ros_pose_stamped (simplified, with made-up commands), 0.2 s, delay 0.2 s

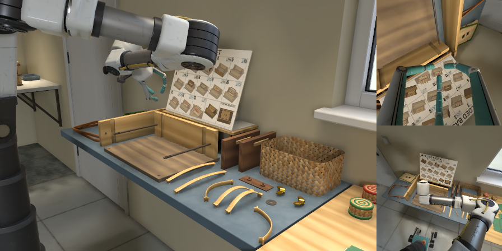R 599 23 231, 67 30 -67, 53 44 73, 30, tips 0 -22 199, 18 10 200, -19 11 200. Base. Camera -256 -943 483, 70 65 -28, 68 -73 0
pose: {position: {x: 0.5985, y: 0.0233, z: 0.2314}, orientation: {x: 0.426, y: 0.810, z: 0.316, w: 0.250}}
gripper: {position: 0.0300}
thumb: {thumb_x: 0.0000, thumb_y: -0.0216, thumb_z: 0.1994}
index: {index_x: 0.0183, index_y: 0.0104, index_z: 0.1998}
middle: {middle_x: -0.0187, middle_y: 0.0107, middle_z: 0.1998}
base: {forward: 0.0000, left: 0.0000, turn_left: 0.000}

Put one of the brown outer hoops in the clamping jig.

pose: {position: {x: 0.5327, y: 0.1107, z: 0.2110}, orientation: {x: 0.533, y: 0.817, z: 0.180, w: 0.123}}
thumb: {thumb_x: 0.0000, thumb_y: -0.0214, thumb_z: 0.1996}
index: {index_x: 0.0184, index_y: 0.0103, index_z: 0.1998}
base: {forward: 0.0000, left: -0.0001, turn_left: 0.000}
